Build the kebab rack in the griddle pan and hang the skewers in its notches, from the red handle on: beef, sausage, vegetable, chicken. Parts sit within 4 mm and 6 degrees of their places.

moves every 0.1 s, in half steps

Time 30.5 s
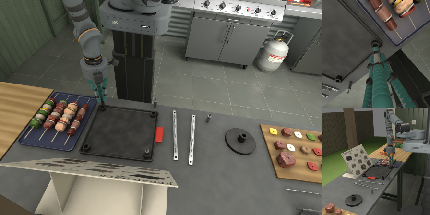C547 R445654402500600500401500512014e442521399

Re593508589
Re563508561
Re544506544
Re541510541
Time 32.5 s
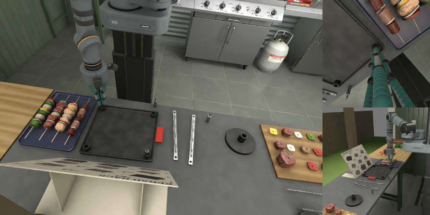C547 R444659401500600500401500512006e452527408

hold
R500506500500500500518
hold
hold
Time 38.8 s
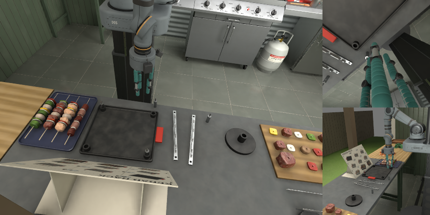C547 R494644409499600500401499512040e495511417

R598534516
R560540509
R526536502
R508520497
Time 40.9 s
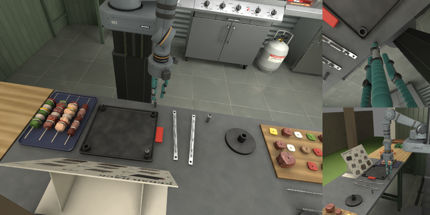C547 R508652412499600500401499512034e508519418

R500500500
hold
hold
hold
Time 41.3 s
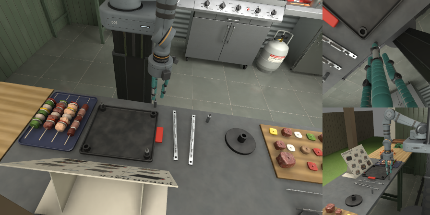C547 R508652412499600500401499512034e508519418

hold
hold
hold
R503498501
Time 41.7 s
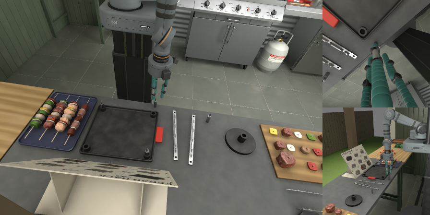C547 R508652412499600500401499512034e508519418

R506496504502500499500
R511494509504498499500
R515492512504498501500
R500500500500500500500
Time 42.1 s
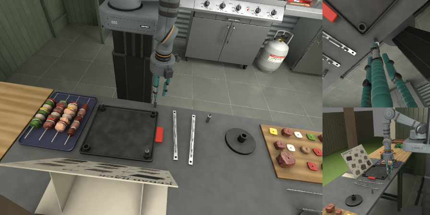C547 R510651414499600503401499511034e510518418

hold
hold
hold
hold
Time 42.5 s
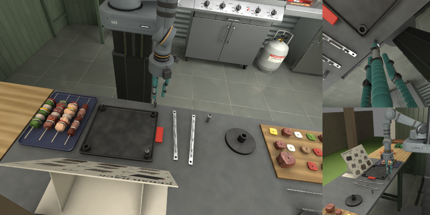C547 R509651412500600502401500512034e509519419

R499498496
R487490485
R473480471
R461468452
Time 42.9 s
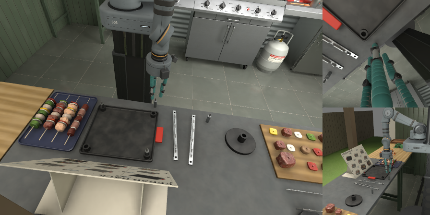C547 R506648408500600501401500511034e506516415

R453462442500500500500
R449460437
R447458438
R448458439498500501500
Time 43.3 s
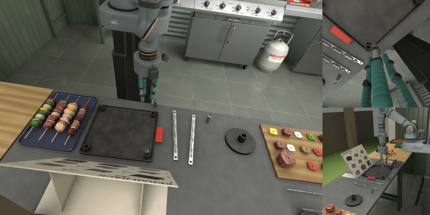C547 R494639395500600501401500512034e497508404

R451460441
R457466449
R464472457
R470476460
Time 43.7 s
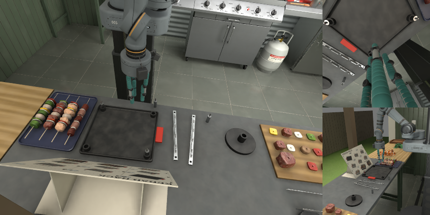C547 R485632384500600500401500512034e490502403

R475478468e464472444
R482484477
R478486480e451472436
R485492488
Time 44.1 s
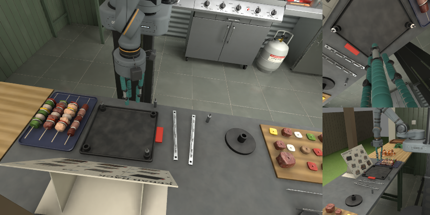C547 R481628379499600500401499511034e484497394

Re473490463
Re483496476
Re487496479
Re487496481
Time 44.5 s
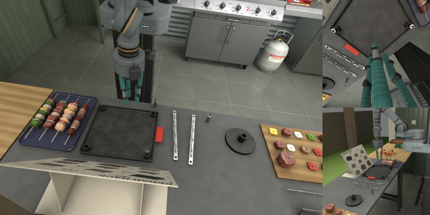C547 R481628379500600500401500512034e483497392

Re487496481
Re487496481
R500500500e485496480
Re482494472
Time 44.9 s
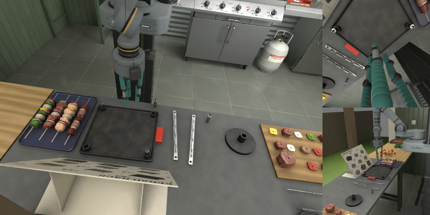C547 R481628379500600500401500511034e482496390

Re488498483
Re492498490
Re494498489
hold
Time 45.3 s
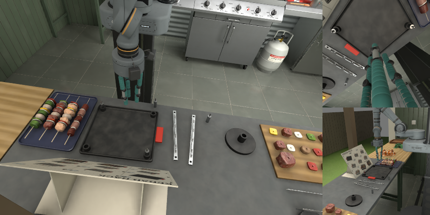C547 R481628379500600500401500512034e481496389

hold
hold
hold
R504498499
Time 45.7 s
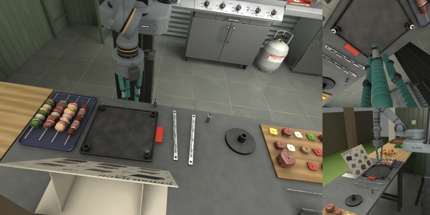C547 R481628379500600500401500512034e481496389

R505498496
R506498494
R508498491
R511496490e503496495
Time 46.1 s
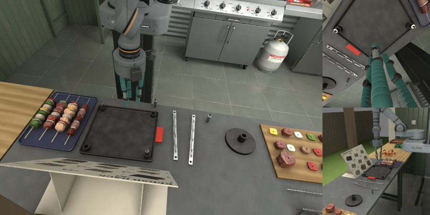C547 R483628377500600500401500512034e483496390

R514494491e502494493
R512494492e503494497
R515494493e504496501
R519494494e505496503
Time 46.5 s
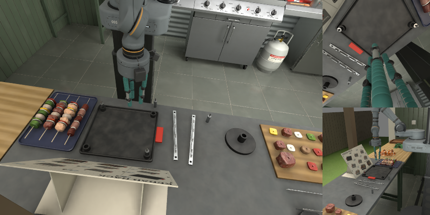C547 R486626376499600500401499512034e484495389

R519492494e506496504
R520492496e506494506
R523492499e505494509
R524490502e504494511
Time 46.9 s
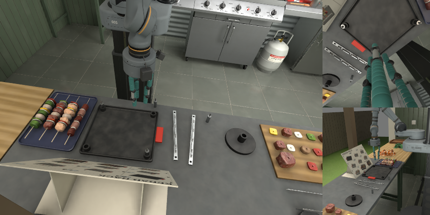C547 R490624375499600500401499512034e486494391

R523490505e503494514
R522490509e501496516
R524490515e499494522
R525488519499500498500e498494526
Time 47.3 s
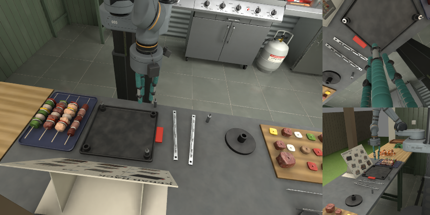C547 R496622377499600500401499512034e487493394

R523488524e496496527
R522488528e495494529
R521488531e492492532
R520488533e490494533
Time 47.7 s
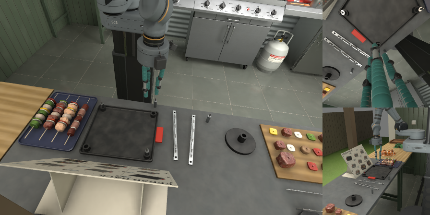C547 R500619384499600499401499512034e486491401

R517488539e492494532
R516488541e489494535
R517488543e489498535
R515488544e487494536
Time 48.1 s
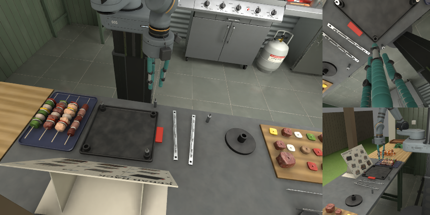C547 R504617393499600499401500512034e484490409

R513490544e488496534
R510490543e487498532
R508490542e489498529
R507492540e486500528
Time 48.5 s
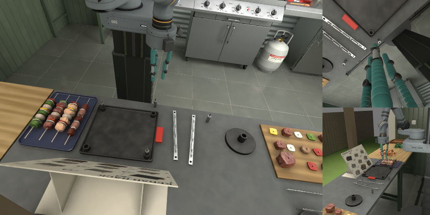C547 R506614402499600499401500512034e482489417

R506492538e488498527
R505492534e491498524
R504494530e492496520
R502496525e491500518
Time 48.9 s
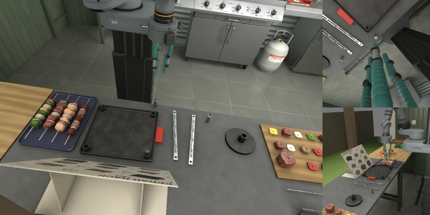C547 R507613409500600500401500512034e480488422

R501496521
R501498515
R501500510
hold
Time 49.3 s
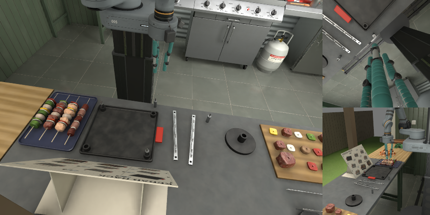C547 R507613412500600500401500512034e479488425

hold
hold
hold
R500506500e498508501
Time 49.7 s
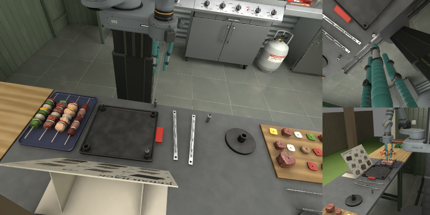C547 R507613412500600500401500512034e479488425

R500518500e498520501
R500532500e498532501
R500542500e502542499
R500552500e508546497
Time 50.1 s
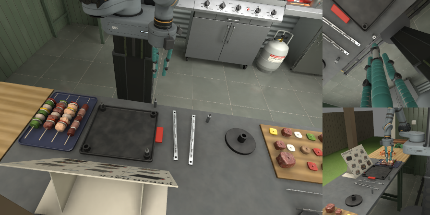C547 R507621412500600500401500512034e479495425

R500546500e507540496
R502542499e502540499
R500534500e496536501
R498538501e498538501
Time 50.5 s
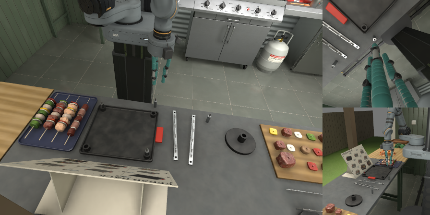C547 R507629412500600500401500512034e480504424

R500542500e500542500
R500540500e498540501
R500540500e498542501
R500544500e500544500
